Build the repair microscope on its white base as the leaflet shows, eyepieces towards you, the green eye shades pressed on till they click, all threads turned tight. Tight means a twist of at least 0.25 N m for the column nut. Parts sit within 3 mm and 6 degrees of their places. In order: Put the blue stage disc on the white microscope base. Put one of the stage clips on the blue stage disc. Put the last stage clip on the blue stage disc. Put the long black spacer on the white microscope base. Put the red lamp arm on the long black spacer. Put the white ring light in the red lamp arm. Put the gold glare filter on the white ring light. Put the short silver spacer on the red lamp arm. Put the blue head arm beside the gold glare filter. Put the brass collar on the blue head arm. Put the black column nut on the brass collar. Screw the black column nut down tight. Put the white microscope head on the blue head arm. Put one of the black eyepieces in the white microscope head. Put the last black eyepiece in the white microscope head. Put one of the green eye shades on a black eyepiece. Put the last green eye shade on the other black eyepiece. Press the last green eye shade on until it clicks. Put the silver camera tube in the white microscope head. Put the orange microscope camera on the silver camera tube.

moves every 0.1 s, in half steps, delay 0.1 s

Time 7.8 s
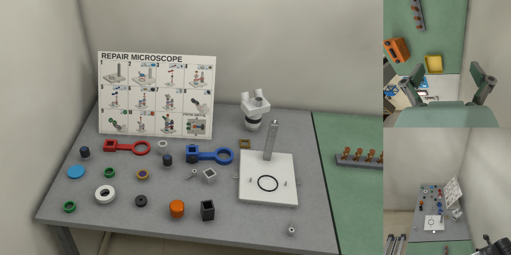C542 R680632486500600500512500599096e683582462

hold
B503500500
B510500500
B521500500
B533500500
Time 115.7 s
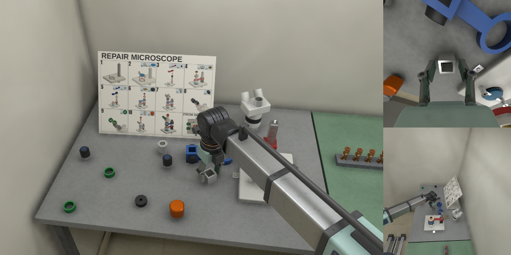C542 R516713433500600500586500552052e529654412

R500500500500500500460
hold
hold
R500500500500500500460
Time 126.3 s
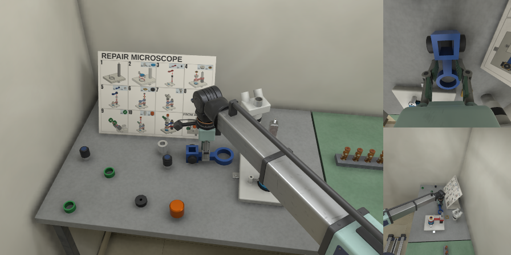C542 R513713457500600500499500600040e525654435

hold
hold
hold
hold
R500500500500500500460
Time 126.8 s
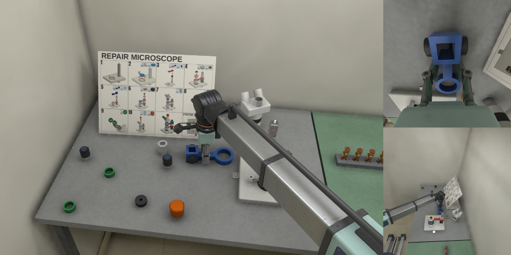C542 R513716457500600500499500600040e524657435

hold
hold
hold
hold
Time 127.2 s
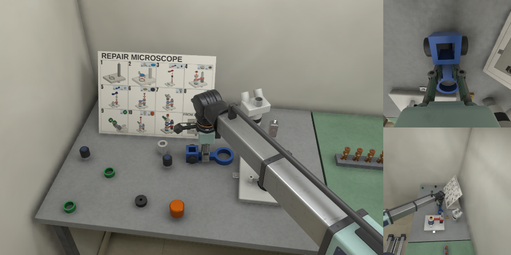C542 R513716457500600500499500600022e524657435

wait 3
R500474500500504500500
R503450500500510500500
R516424496500522500500
R534414490500536500500
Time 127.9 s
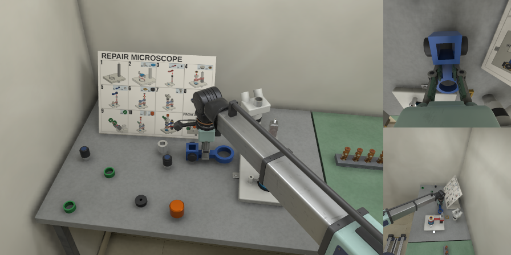C542 R513712457500600500502500600021e525655435

R557408482500556500500
R578402475500570500500
R594400471500582500500
R600398468500586500500
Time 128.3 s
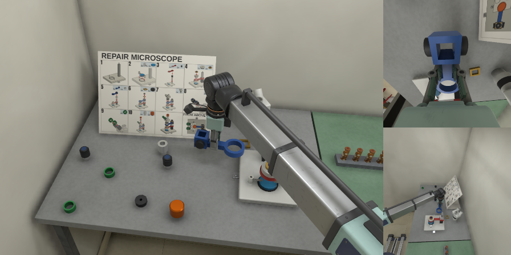C542 R522696454500600500533500594021e531642433

R601400470500590500500
R601400470500594500500
R603402469500594500500
R601402467500594500500
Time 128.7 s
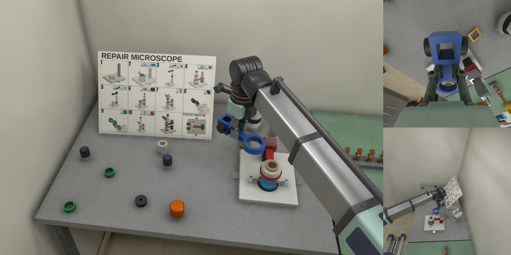C542 R539680449500600500575500566021e547628427

R600406468500590500500
R596410470499584499500
R586420474499570499500
R571436479499558499500
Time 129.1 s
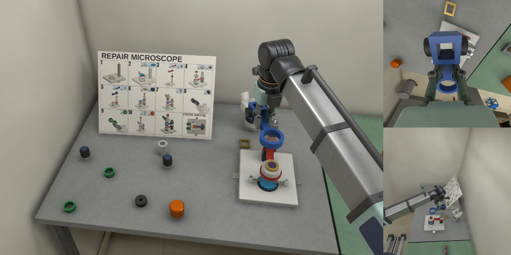C542 R557663444500600500599500516021e564612420

R550468486500544500500
R530498491500534500500
R514528495500526500500
R504540499500522500500
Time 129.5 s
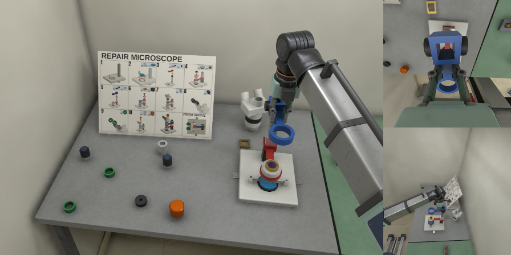C542 R564661442500600500600500494021e570610418

R500534500
R500518500500508500500
hold
hold
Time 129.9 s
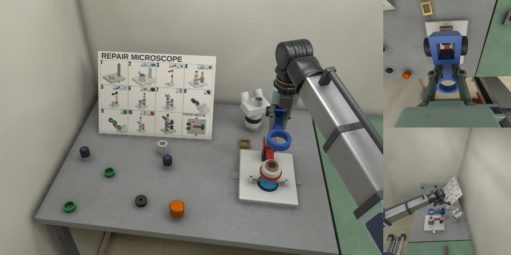C542 R564665442500600499599500487021e571613418

hold
R500506500
R500512500503500500500
R500520500
R500522500
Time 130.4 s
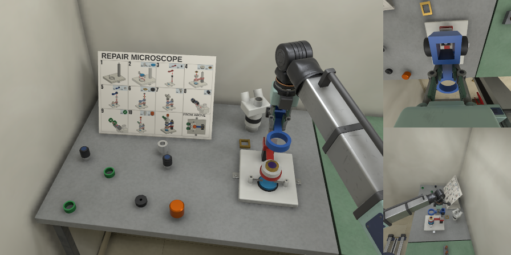C542 R564666442500600500599500487021e571614418

R500524500
R500528500
R500536500
R500546500
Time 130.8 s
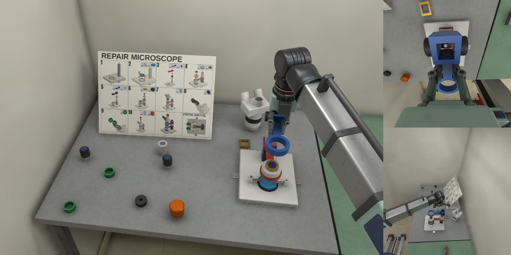C542 R564671442500600501599500487021e571618418

R501552499
R500550500
R501542499
R500532500
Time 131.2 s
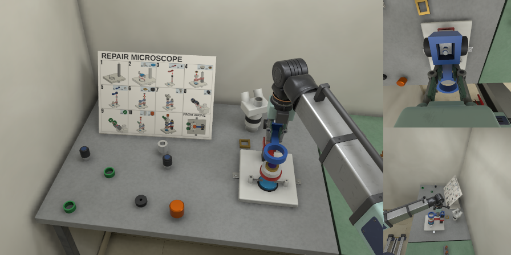C542 R564679442500600501599500487021e571625417

R500522500
R500514500
hold
hold
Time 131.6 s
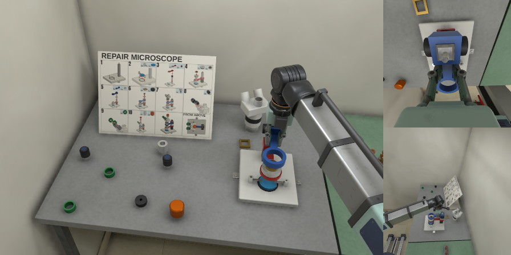C542 R564683442500600501599500487021e571629417

R501502499499500499510
R501502499497500500509
hold
hold
R500500500500500500500
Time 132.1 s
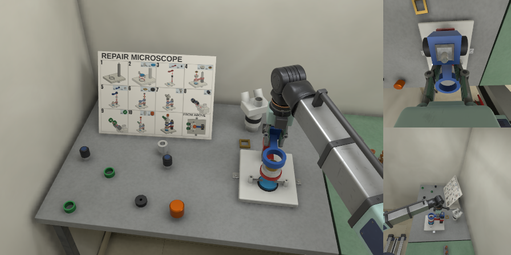C542 R564683442500600500599500487031e571629418

hold
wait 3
R500474500500500500526
R497448500
R487430504503500500500
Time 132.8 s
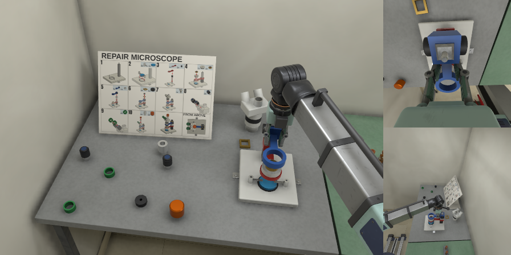C542 R564682442500600500599500487037e571629417

R469428508
R436434517506498500500
R407440527506496500500
R389448545508496500500
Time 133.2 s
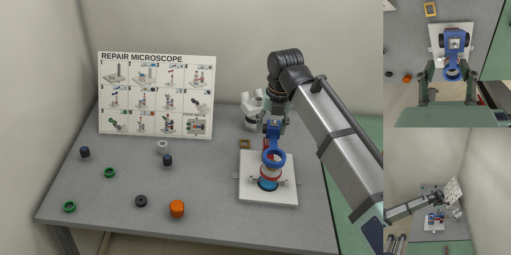C542 R558670443500600502599500488057e567619418

R387458564510496499500
R406476581510496499500
R431498590508496500500
R467536590508496500500
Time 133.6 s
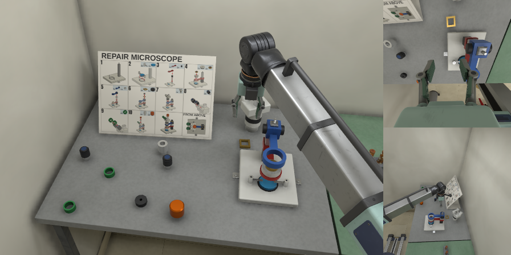C542 R540663453501600508600500490057e551612425

R495572582508498500500
R521604566510496499500
R538624552510496499500
R547632541511496500500
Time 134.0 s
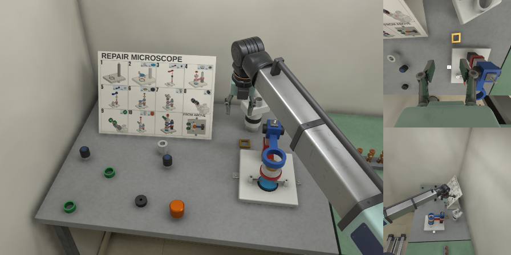C542 R539675467501599512600500492057e547620436

R550634532511496500500
R545626527
R538616522507498499500
R524596513506498500500
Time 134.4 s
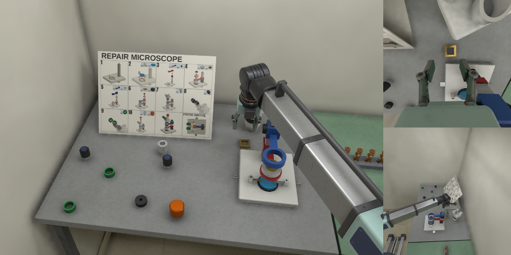C542 R547697472501598517600500494057e554639438

R514574509504498499500
R507546502
hold
hold
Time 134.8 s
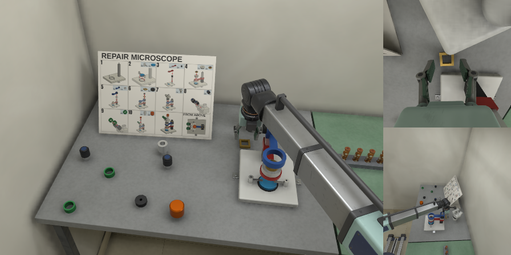C542 R550709474501598519600500495057e557652439

hold
hold
R497516500
R497530500
R497540500
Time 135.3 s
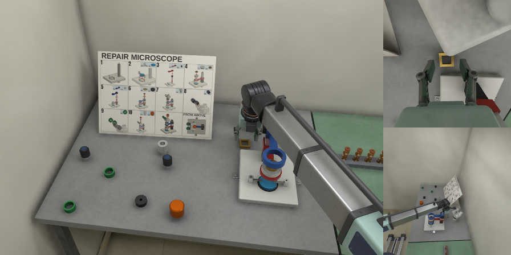C542 R549711473501598520600500495057e557654439

R499538501
R500524500
R500514500
R500504500
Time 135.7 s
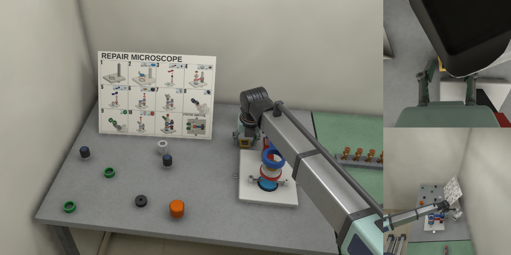C542 R549716474501598519600500495057e556658439

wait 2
R500500500501500501460
R500500500501500501460
R500500500500500500460
hold
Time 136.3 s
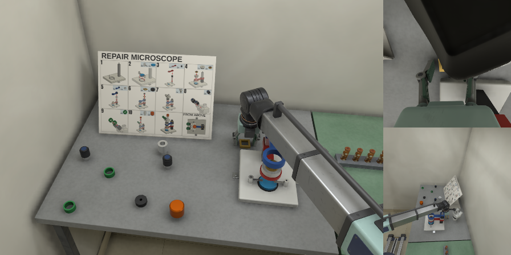C542 R549716474501598520600500495056e557658439

R500500500500500500460
hold
hold
hold
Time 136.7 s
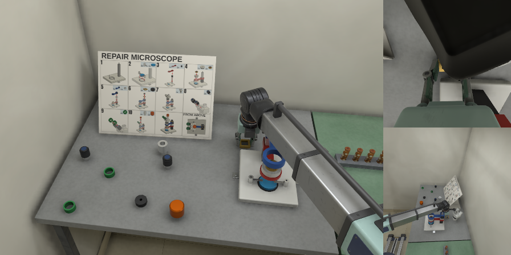C542 R549716474501598520600500495037e557658438

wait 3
R500476500
R500448500
R500412500
R500388500500502500500
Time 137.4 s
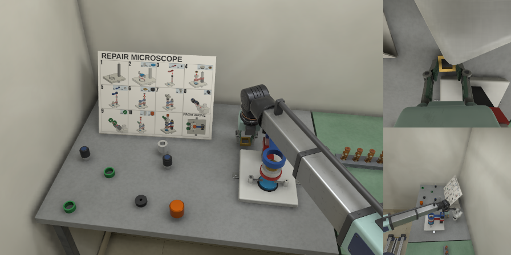C542 R549711474501598520600500495037e557656438

R500374500
R501368499500504500500
R501366499500504500500
R504366496500506500500
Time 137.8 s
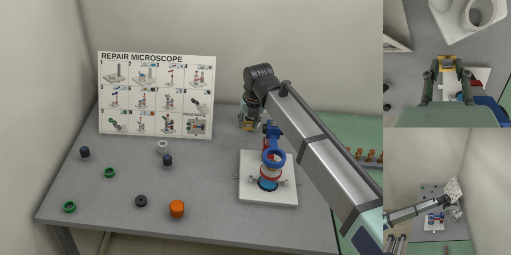C542 R549691473501598520600501494037e557639438

R512368483500506500500
R522376471499506499500
R538394447
R551414432500504500500
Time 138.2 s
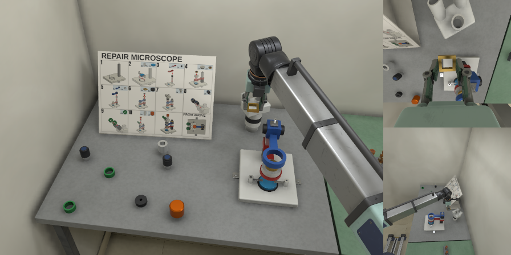C542 R551670471502598520600500490037e558620437

R560442418500504500500
R561466417500504500500
R553490428500504500500
R541508444
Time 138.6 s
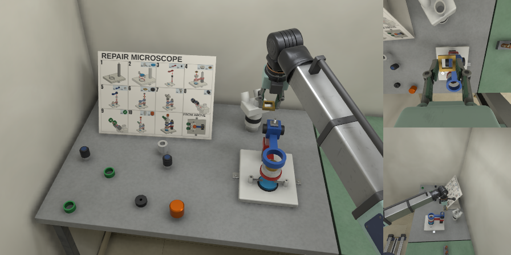C542 R561660458502598520599500488037e566610425

R526524467
R512534483
R504530496
R500518500
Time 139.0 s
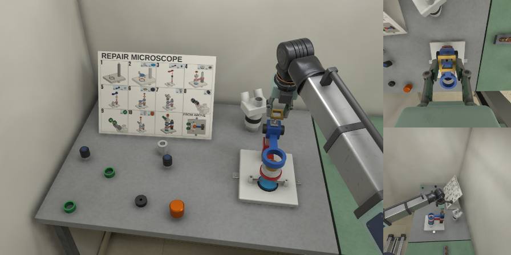C542 R565664452502598520599501487037e571613417

hold
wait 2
R500502500
R499506501
R499510501
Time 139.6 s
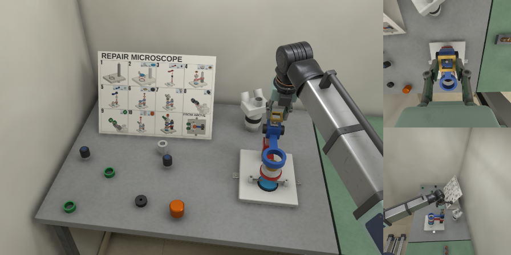C542 R565665452502598520599500487037e571615417

R499514501
R500514500
R500514500
R500514500
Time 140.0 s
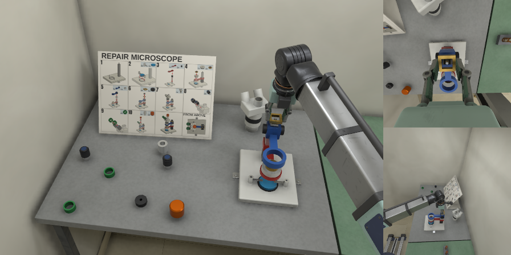C542 R565668452502598520599500487037e571617417

R500514500
R500514500
R500514500
R500514500
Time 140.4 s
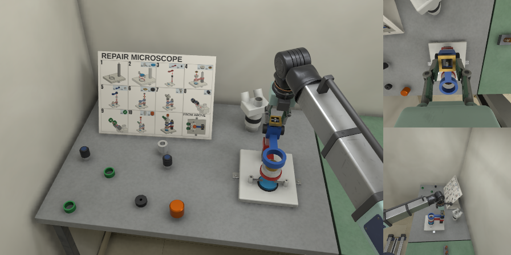C542 R565670452502598520599500487037e571619417

R499514499
R499512499
hold
hold
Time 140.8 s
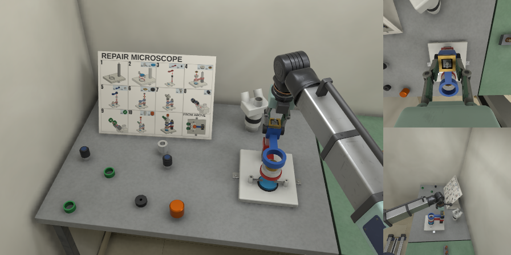C542 R565672452502598520599500487037e571620417

R500502500500500500510
hold
hold
hold
hold
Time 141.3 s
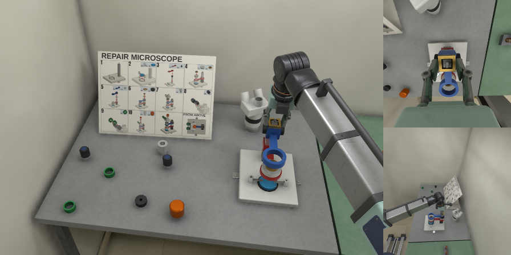C542 R565672452502598520599500487047e570621417

hold
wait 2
R500476494500500500508
R499452490
R499432487499500499500
